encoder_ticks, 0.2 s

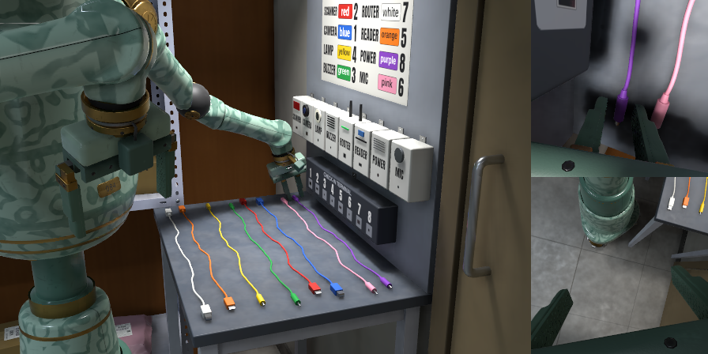R joints 75 59 -69 114 -114 116 -142, 357 -233 1165, -24 26 -93, 39 91 16, 110. L joints -5 48 22 43 63 -59 95, 215 753 839, 15 27 -95, -78 -57 -28, 28. Torso joints 481. Base. Camera 766 -740 1394, -38 88 -30, 92 39 -2
2901,2722,1258,3343,754,3369,433,110,1995,2595,2301,2537,2767,1372,3128,28,481,0,0,2048

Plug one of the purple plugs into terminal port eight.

2901,2722,1258,3343,753,3369,433,110,1997,2594,2301,2534,2765,1376,3128,28,481,0,0,2048
